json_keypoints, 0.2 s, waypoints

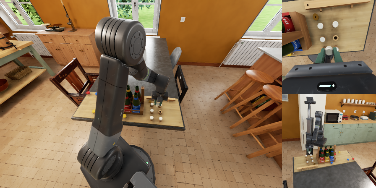R 68 -474 168, 0 0 -100, -82 -57 0, 28. Base. Head -49 48. Camera -119 -62 763, 44 -50 -74, -75 -66 0
{"arm": {"points": [67.9, -473.8, 288.5, 87.9, -460.5, 168.5, 48.7, -487.9, 168.4]}, "base": [0.0, 0.0, 0.000], "head": [-0.853, 0.838]}

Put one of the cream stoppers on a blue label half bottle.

{"arm": {"points": [85.4, -451.3, 330.4, 99.8, -441.7, 210.5, 72.3, -461.0, 210.3]}, "base": [-0.1, -0.1, 0.000], "head": [-0.850, 0.837]}
